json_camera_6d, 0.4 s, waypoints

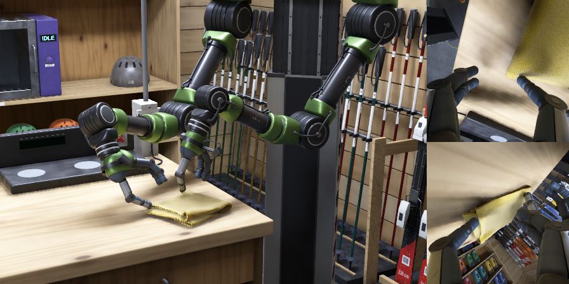R -156 128 1851, 75 60 29, 34 -72 60, 66, tips 0 -42 146, 12 41 146, -12 41 146. L -58 107 1965, -6 88 46, -58 35 -74, 66, tips 0 42 145, 12 -41 147, -12 -41 147. Camera 1561, 0 -97 -26
{"right": {"position": [-0.156, 0.128, 1.851], "rotation": [-0.569, 0.347, 0.746, 0.345, -0.723, 0.599], "gripper": 0.066, "thumb": [0.000, -0.042, 0.146], "index": [0.012, 0.041, 0.146], "middle": [-0.012, 0.041, 0.146]}, "left": {"position": [-0.058, 0.107, 1.965], "rotation": [0.812, 0.312, -0.492, -0.580, 0.348, -0.737], "gripper": 0.066, "thumb": [0.000, 0.042, 0.145], "index": [0.012, -0.041, 0.147], "middle": [-0.012, -0.041, 0.147]}}

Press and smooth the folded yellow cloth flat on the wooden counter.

{"right": {"position": [-0.154, 0.135, 1.847], "rotation": [-0.569, 0.344, 0.746, 0.346, -0.724, 0.597], "gripper": 0.066, "thumb": [0.000, -0.043, 0.146], "index": [0.012, 0.041, 0.146], "middle": [-0.012, 0.041, 0.146]}, "left": {"position": [-0.064, 0.119, 1.964], "rotation": [0.813, 0.313, -0.492, -0.580, 0.349, -0.736], "gripper": 0.066, "thumb": [0.000, 0.042, 0.145], "index": [0.012, -0.041, 0.147], "middle": [-0.012, -0.041, 0.147]}}
